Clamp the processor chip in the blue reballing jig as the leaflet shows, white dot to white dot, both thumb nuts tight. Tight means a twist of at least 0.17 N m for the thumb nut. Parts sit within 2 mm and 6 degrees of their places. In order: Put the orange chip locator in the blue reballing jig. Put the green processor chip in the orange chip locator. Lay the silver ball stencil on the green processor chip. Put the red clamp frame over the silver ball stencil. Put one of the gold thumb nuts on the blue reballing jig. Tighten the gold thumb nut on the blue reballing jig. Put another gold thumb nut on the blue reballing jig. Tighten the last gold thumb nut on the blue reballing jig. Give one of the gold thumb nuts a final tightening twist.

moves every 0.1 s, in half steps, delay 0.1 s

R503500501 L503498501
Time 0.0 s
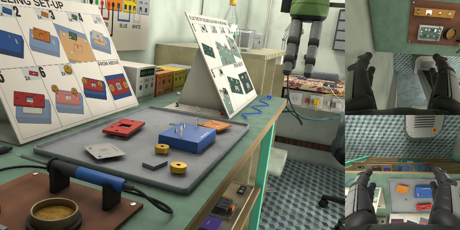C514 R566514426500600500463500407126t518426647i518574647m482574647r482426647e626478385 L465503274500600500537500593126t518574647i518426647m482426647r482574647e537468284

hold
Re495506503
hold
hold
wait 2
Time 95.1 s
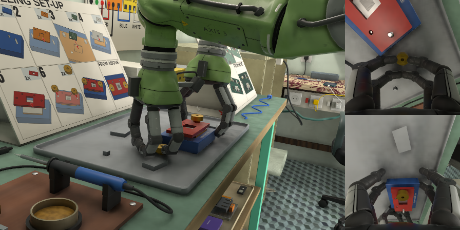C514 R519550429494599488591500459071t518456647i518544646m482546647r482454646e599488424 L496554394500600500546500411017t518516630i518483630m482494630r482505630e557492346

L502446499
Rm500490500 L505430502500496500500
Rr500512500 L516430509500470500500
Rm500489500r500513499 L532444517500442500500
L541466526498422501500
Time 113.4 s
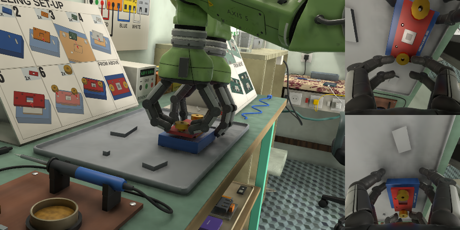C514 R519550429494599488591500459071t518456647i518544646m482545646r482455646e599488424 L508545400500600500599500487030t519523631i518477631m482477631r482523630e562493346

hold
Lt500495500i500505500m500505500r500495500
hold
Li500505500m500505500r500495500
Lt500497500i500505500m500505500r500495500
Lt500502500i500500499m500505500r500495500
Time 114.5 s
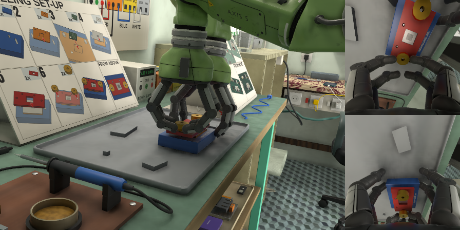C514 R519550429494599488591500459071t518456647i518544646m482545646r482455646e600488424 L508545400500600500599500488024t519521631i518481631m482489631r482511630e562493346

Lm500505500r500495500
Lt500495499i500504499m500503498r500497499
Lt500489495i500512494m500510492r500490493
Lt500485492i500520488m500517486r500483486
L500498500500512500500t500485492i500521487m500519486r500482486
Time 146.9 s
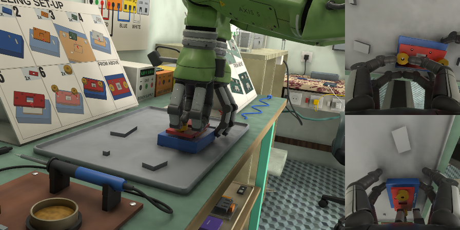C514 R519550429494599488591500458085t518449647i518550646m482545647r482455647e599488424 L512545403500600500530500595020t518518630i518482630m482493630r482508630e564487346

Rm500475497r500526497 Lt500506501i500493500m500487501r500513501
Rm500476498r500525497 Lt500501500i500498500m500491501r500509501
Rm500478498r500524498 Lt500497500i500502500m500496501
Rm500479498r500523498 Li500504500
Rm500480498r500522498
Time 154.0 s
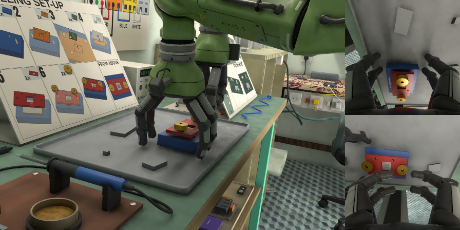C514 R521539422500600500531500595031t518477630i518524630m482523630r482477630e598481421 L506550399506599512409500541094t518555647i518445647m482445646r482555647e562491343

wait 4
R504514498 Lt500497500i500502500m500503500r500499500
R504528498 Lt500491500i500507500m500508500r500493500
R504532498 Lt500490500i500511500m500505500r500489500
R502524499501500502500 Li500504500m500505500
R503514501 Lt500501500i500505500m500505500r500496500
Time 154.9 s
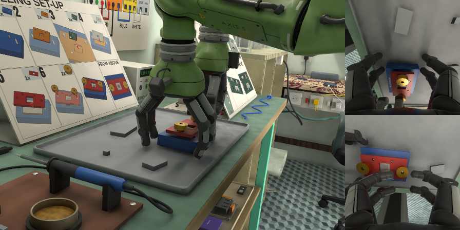C514 R521543422500600500531500595031t518477630i518524630m482523630r482477630e598482421 L506550399506599512409500541080t518547647i518451647m482451646r482549647e562491343

Lm500505500r500501500
Lt500501500m500501500
Lt500497500
Lt500498500i500504500m500505500r500495500
Lt500491499i500515498m500516499r500484499
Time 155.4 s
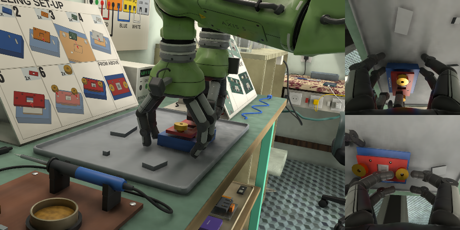C514 R521545422500600500531500595031t518477630i518524630m482523630r482477630e598483421 L506550399506599512409500541075t518547647i518455647m482453646r482548647e562491343

Rt500502500i500498500m500499500r500501500 Lt500484498i500526496m500527496r500473496
Rt500506500i500495500m500495500r500505500 Lt500484498i500524496m500529496r500472496
Rt500505500 Lt500507500i500487501m500501500r500498500
Ri500495500m500495500r500505500 Li500478503r500497500
Rt500502500i500495500m500495500r500505500 Lt500511501
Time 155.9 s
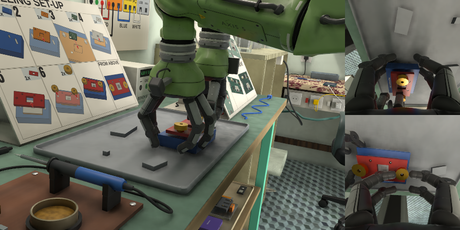C514 R521545422500600500531500595023t518481630i518520630m482520630r482480630e598483421 L506550399506599512409501541040t518533646i518476644m482455646r482546647e562491343

Rt500497500i500495500m500495500r500505500
Ri500501500m500495500r500505500 Lm500503500r500495500
Ri500501500m500495500r500505500 Lm500504500r500494500
Rm500495500r500505500
Rm500495500r500505500 Lm500505500r500493500
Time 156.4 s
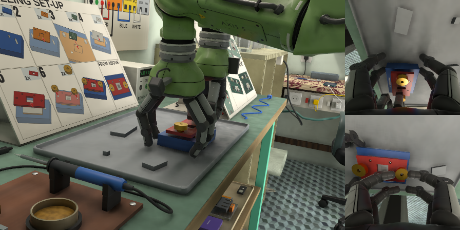C514 R521545422500600500531500595023t518479631i518518631m482513630r482487630e598483421 L506550399506599512409500541071t518544647i518456647m482454646r482547647e562491343

Rm500495500r500505500
Rm500495500r500505500 Lr500492499
Rt500504500i500497499m500498499r500502499 Lm500506500
Rt500510496i500488494m500491493r500509493
Rt500515493i500481489m500484488r500516488 Lm500507500r500491500
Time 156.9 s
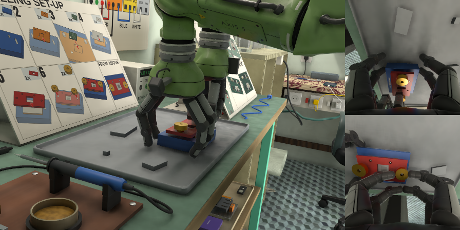C514 R521545422500600500531500595022t518479631i518518631m482507631r482493631e598483421 L506550399506599512409500541071t518544647i518456647m482454646r482546646e562491343

Rt500514492i500479487m500482486r500518486
R501498497500502500500 Lm500508500
R500498496500524500500t500515492i500477486m500480486r500520486 Lr500490500
R498498492500552500500
R496500488500572500500 Lm500508500r500489500
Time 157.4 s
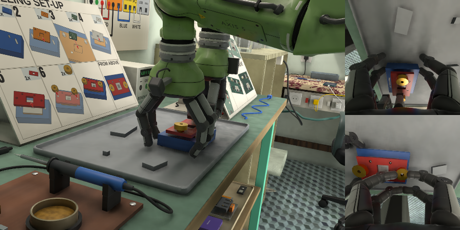C514 R521545422500600500537500593016t518484630i518516630m482506629r482494629e598483421 L506550399506599512409501541071t518544647i518456647m482454646r482546646e562491343

R494500489500580500500 Lm500509500
R493500492500572500500 Lr500488499
R494500494500558500500
R498500496500534500500 Lr500487499
R499500498500514500500 Lm500510500
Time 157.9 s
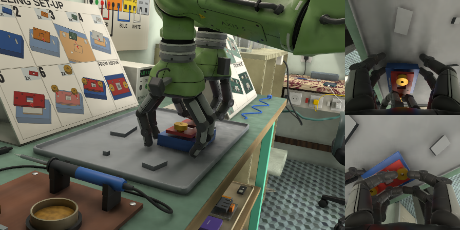C514 R519545420500600500584500554016t518484630i518516631m482506629r482494630e596484420 L506550399506599512409500541071t518544647i518456647m482454647r482546647e562491343

hold
R502500499 Lr500487499
R502500499500500500500 Lm500511500r500486499
R499500498500522500500
R494500497500550500500
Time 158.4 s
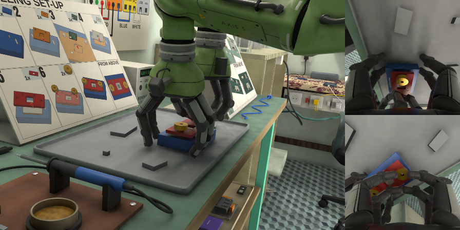C514 R519545419500600500588499547016t518484630i518516630m482506629r482494630e596484420 L506550399506599512409501541071t518544647i518456647m482454647r482546647e562491343

R491500496500566500500 Lm500512500r500485499
R492500498500566500500
R495500498500546500500 Lm500512499r500484499
R499500498500520500500
hold
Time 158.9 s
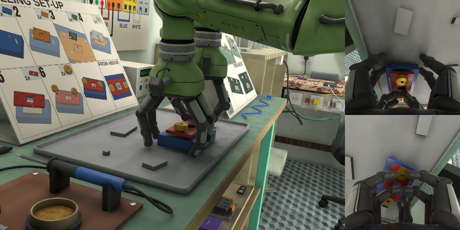C514 R517545419501600500600499501016t518484630i518516631m482506629r482494630e594485420 L506550399506599512409501541071t518544647i518456647m482455647r482546647e562491343

R502500499 Lm500513499r500483499
R502500499500502500500 Lr500483498
R497500499500524500500
R493500499500550500500 Lr500482498
R492500502500566500500 Lm500514499
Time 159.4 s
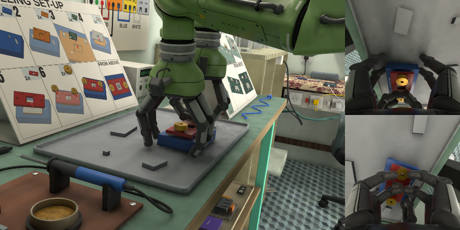C514 R516545419501600500599499489016t518484630i518516631m482506630r482494630e593485420 L506550399506599512409501541071t518544647i518456647m482455647r482546646e562491343

R492500502500566500500
R495500503501546502500
Lr500481498
Lm500515499
Lm500515498
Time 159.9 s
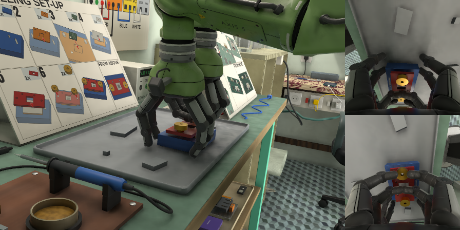C514 R515545420500600501588500452016t518484630i518516631m482506630r482494630e592486420 L506550399506599512409501541071t518544647i518456647m482455647r482546646e562491343

R500500500498502501500 Lr500480498
R498500501498524501500
R495500503500552500500
R494500506500566500500 Lm500516499r500479498
R495500507500566500500
R496500505500546500500
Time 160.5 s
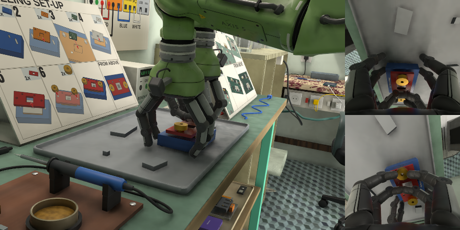C514 R514545420500600500570500428016t518484630i518516631m482506629r482494630e591486421 L506550399506599512409500541071t518544647i518456647m482455646r482546646e562491343

hold
Lm500517499
Lr500478497
R500500500500502500500
R499500503500524500500
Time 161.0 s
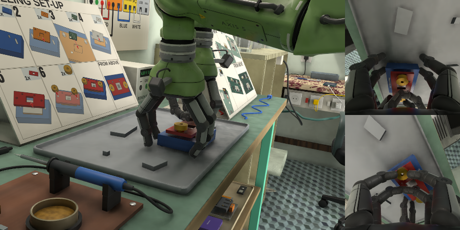C514 R513545421501600500553500415016t518484630i518516631m482506630r482494630e590486421 L506550399506599512409500541071t518544647i518456647m482455646r482546646e562491343

R497500506500550500500 Lr500477497
R498500508500564500500 Lm500518498
R499500510501566502500
R499500507501546502500
R501500502500520500500 Lr500476497
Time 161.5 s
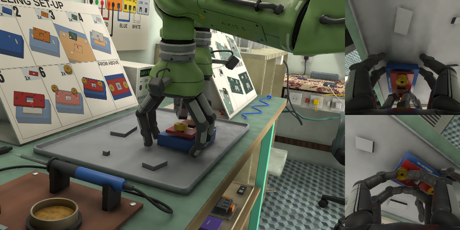C514 R512545423500600500508500400016t518484630i518516631m482506629r482494630e589487421 L506550399506599512409500541071t518544647i518456647m482455646r482545646e562491343

Lm500519498
R500500500
R500500500501502502500
R502500504501522502500 Lr500475497
R501500506500544500500
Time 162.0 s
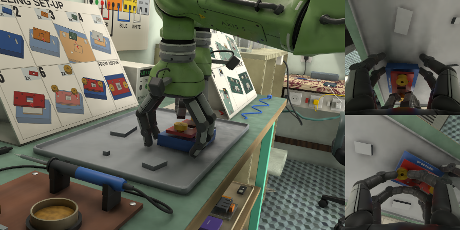C514 R512545423500600500501500400016t518484630i518516631m482506629r482494630e589487421 L506550399506599512409500541071t518544647i518456647m482455646r482545646e562491343

R502500508500550500500 Lm500520498
R501500506500542500500
R502500504500526500500 Lr500474496
hold
hold
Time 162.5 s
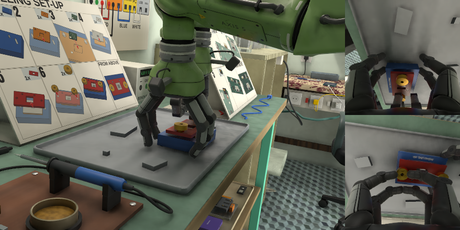C514 R513545425501600499472500404016t518484630i518516631m482506629r482494630e589488422 L506550399506599512409500541071t518544647i518456647m482455646r482545646e562491343

Rt500512493i500479488m500482488r500518488 Lt500502500i500498500m500519499r500476497
Rt500505498i500491496m500492496r500508496 Lt500508500i500492500m500513500r500481499
Rt500499500i500500501m500499500r500501500 Lm500511500r500483499
Ri500501500m500501500r500499500 Lm500510500r500484499
Rt500498500i500502500m500502500r500498500 Lm500509501r500485500
Rt500498499i500502499m500502499r500498499 Lm500508501r500487500
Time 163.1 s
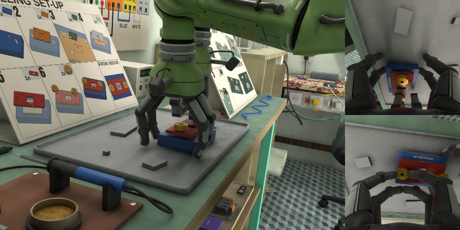C514 R512545425501600499472500404019t518482631i518518631m482507630r482493630e589488422 L506550399506599512409500541086t518551647i518449647m482454647r482546647e562491343

Rt500496499i500504499m500505499r500495499 Lm500507500r500488500
Rt500492500i500509499m500515500r500486500 Lm500506500r500490500
Rt500495501i500507500r500486501 Lm500505500r500491500
Rt500499501i500502500m500510501 Lm500504500r500492500
Rt500502500i500498500 Lm500502500r500493500
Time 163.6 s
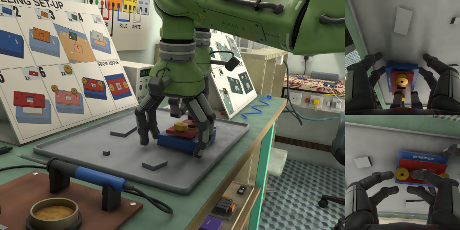C514 R512546425501600499472500404034t518475630i518525630m482519630r482482630e589488422 L506550399506599512409501541087t518552647i518449647m482454647r482546647e562491343

Lm500501500r500494500
Lm500500499r500495500
Lr500496500
Lm500499500r500498500
Lm500498500r500499499
Lm500497500r500499499
Lm500497500r500500499
Lm500497500r500501500
Lr500501500
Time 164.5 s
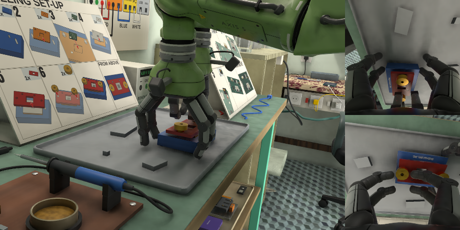C514 R512546425501600499472500404030t518477630i518523630m482523630r482477631e589488422 L506550399506599512409500541087t518552647i518449647m482450647r482548646e562491343

Lr500502500
Lr500503500
R502498499 L502496499
R502484499 L502484499r500502500
R503464501 L502466499
R509440504 L502440499
R521422509 L503422496
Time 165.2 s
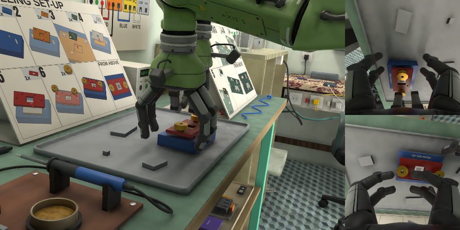C514 R513541425500600499472500404030t518477630i518523630m482523631r482477631e589487422 L506545399506599513409500541087t518552647i518449647m482448647r482551646e562491343

R542422523501500502500 L505412479496500502500
R565434540 L508416455490500503500
R578444549 L509424436487500505500
R578448549e556472504 L509434429485500506500e507486492
R566460542 L507448437487500505500
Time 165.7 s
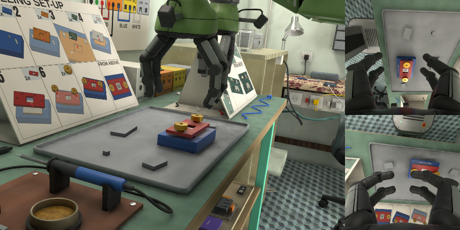C514 R526523433498600500472499404030t518477630i518523630m482523631r482477631e599484423 L507524389502600507409499541087t518552647i518449647m482448647r482551646e563487341

R549470533 L504462452490500503500
R528484519 L503482471
R513494507502500499500 L501494488496500500500
R503500501 L501500497
hold
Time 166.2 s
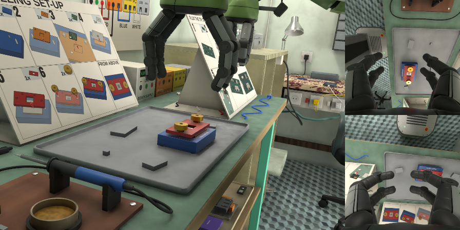C514 R535517439499600500472500404030t518477630i518523630m482523631r482477631e607480423 L508517380500600501409500541087t518552647i518449647m482448647r482551646e566483338

hold
hold
hold
hold
hold
hold
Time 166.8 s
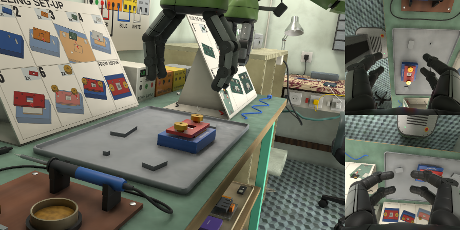C514 R535517439499600500472500404030t518477630i518523630m482523631r482477631e607480423 L508517380500600500409500541087t518552647i518449647m482448647r482551646e566483339

hold
hold
hold
hold
hold
